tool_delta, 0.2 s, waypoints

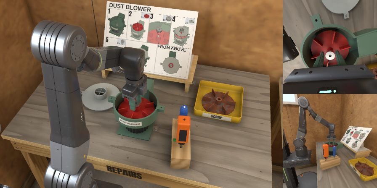R -45 861 816, 0 100 0, 49 0 87, 38. Base. Camera 997, -2 70 71, 100 3 0

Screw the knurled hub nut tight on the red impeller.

R500500501500500446500 B500500500
